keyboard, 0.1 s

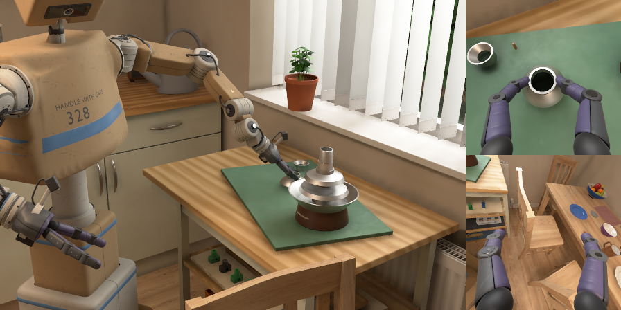R -242 515 847, 86 50 1, 17 -28 -94, 126, tips 0 -74 146, 0 74 147. L 206 717 1684, 69 71 14, 20 0 -98, 39, tips 0 27 145, 0 -29 146. Base. Camera 776, 0 36 93, 100 -1 0

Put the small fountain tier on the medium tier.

L> d2 r18 s9 e1 x15
